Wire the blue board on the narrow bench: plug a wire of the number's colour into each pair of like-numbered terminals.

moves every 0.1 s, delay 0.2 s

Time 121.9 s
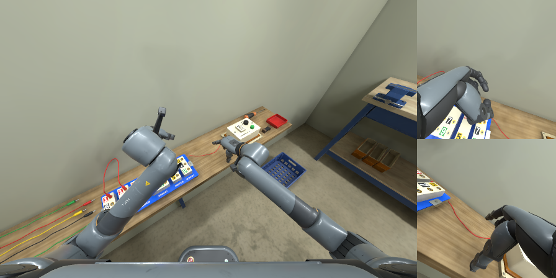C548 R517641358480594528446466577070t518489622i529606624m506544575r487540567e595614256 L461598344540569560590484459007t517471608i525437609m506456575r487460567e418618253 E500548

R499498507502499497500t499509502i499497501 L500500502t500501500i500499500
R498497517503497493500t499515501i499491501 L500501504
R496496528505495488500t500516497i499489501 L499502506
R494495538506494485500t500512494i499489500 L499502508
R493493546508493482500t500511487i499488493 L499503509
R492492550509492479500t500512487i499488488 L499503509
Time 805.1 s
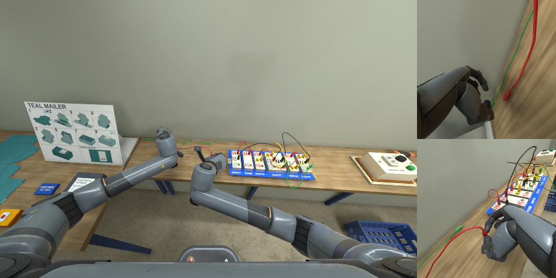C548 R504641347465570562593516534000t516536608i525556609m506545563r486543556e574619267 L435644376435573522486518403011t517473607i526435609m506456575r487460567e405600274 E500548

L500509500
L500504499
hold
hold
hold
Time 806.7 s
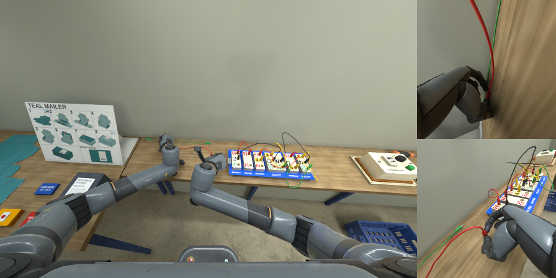C548 R504641348465570562593516534000t516536608i525556609m506545563r486543556e573619268 L435655377431568526484520403006t517469608i525437609m506456575r487460567e408603275 E500548

Li499506500
Lt500498500i499506500
Lt500497500i499506500
Lt500496500i499506500
Li499506500
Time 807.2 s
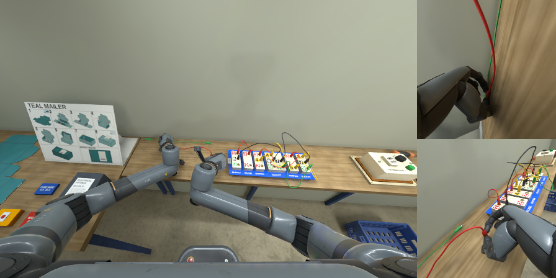C548 R504641347465570562593516534000t516536608i525556609m506545563r486543556e573619268 L435655377432568526484520403001t517467608i525441610m506456575r487460567e408603274 E500548

Lt501500499i500502499
Lt501497497i500505496m500500498r500500498
Lt501493496i499508495m500500497r500500497
L499505498t501492496i499509495m500500497
Li499509496m500500497r500500497
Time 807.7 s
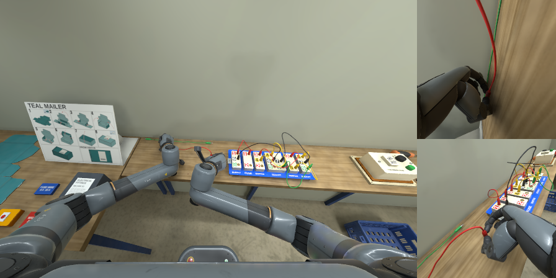C548 R504641347465570562593516534000t516536608i525556609m506545563r486543556e573619268 L435655377432568526484520403000t517465607i525443608m506456574r487460565e408603274 E500548

Lm500500497r500500497
Lm500500497r500500497
Lm500500497r500500497
L499503499t503489495i499511494m500500497
R499499500e498502497 L499496498499500500500t504482490i499518489m500500497r500499498
R498496500500499500500e495504494 L500487498500499499500t505476485i498523483m500500497
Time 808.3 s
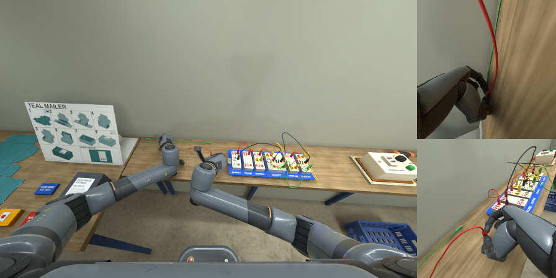C548 R504641347465570562593516534000t516536608i525556609m506545563r486543556e573619268 L435655377432568526484520403000t516465607i525443608m506456568r487460560e408603274 E500548

R494487501500496500500e493503494 L500477498501497495500t505477486i498521484r500499498
R491478502500494501500e494500501 L501473496503495491500t505480488i498519486m500500497r500499498
R490474502500493501500 L501474492504491486500t505484492i499516490r500499498
R490475503500493500500 L501475490506489482500t504488494i499513493m500499498r500499498
R491478503500494500500 L501475490506487479500r500499499
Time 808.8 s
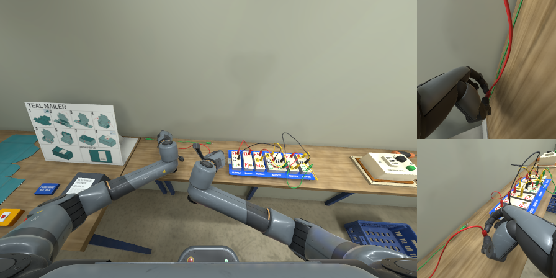C548 R501636348462570560591516539000t516536608i525556609m506545563r486543556e571620266 L435647376436573524489522403000t515464607i525444609m506456564r487458557e405601273 E500548

R492481502500495500500 L501475489507486478500t504487493i499512492m500499500
R492482501500495500500 L502475488507486478500
R493482502500496500500e498496510 L501475488507487478500t504486492i499513490m500500501e498506487
R493482502500496500500t505513493e499495510 L501475488507487479500t504486493i499513491e499506488
R493483502500495500500 L501476488506487479500t504487493i499512492
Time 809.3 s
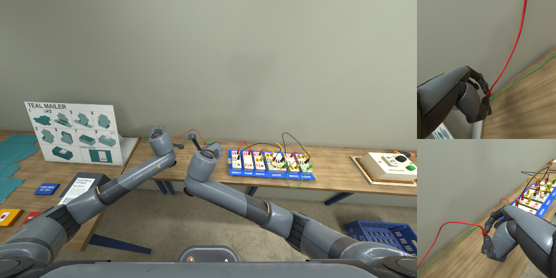C548 R496624349455570556586516549000t516536608i525556609m506545563r486543556e570618270 L437634370462590522522532408000t516465608i525444610m506455562r486457556e404604266 E500548

R493482502500495500500 L501476488506487478500t504486492i499513491
R493482501500495500500 L501476488507486478500t504487493i499512492
R493482501501495500500 L501477487507486478500r500500501
R493483502500496501500 L501477487506487478500t505486492i499513491
R493482502500496501500 L501477487506487478500t504487493i499512492e511511489
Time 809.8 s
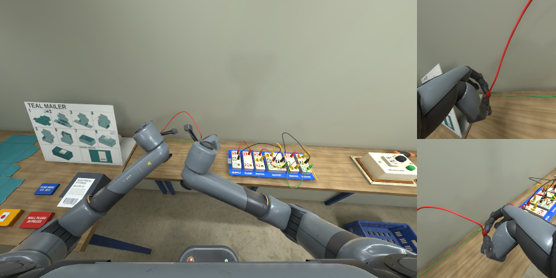C548 R492615349450570552581516556000t517536608i525556609m506545563r486543556e568616275 L438621364495595529556527422000t516465608i525444610m506455563r486457556e405609258 E500548

R492482502500495500500 L502477487507486478500e512511490
R493483502500495500500 L502477487507486478500
R494482502500495500500e497493511 L502478487506487479500
R493483502500495500500e497493511 L502479488506487479500
R494484502500496500500e496494510 L502481489506488481500
